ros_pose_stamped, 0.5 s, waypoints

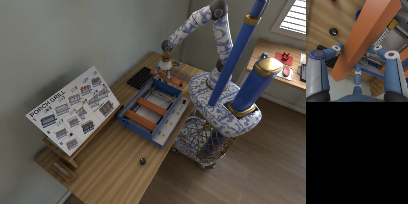R 299 295 188, 0 -1 -100, -49 87 -1, 61, tips 0 -44 147, 30 20 146, -29 20 145. Base. Camera -463 829 1020, 55 -32 -77, -48 -88 3
pose: {position: {x: 0.2990, y: 0.2955, z: 0.1879}, orientation: {x: -0.255, y: 0.967, z: -0.003, w: 0.001}}
gripper: {position: 0.0615}
thumb: {thumb_x: 0.0000, thumb_y: -0.0444, thumb_z: 0.1470}
index: {index_x: 0.0301, index_y: 0.0202, index_z: 0.1457}
middle: {middle_x: -0.0293, middle_y: 0.0203, middle_z: 0.1455}
base: {forward: 0.0000, left: 0.0000, turn_left: 0.000}

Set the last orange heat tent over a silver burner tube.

pose: {position: {x: 0.2271, y: 0.3635, z: 0.1857}, orientation: {x: -0.255, y: 0.967, z: 0.001, w: 0.002}}
gripper: {position: 0.0465}
thumb: {thumb_x: 0.0000, thumb_y: -0.0290, thumb_z: 0.1440}
index: {index_x: 0.0278, index_y: 0.0096, index_z: 0.1437}
middle: {middle_x: -0.0274, middle_y: 0.0104, middle_z: 0.1436}
base: {forward: -0.0001, left: 0.0001, turn_left: 0.000}
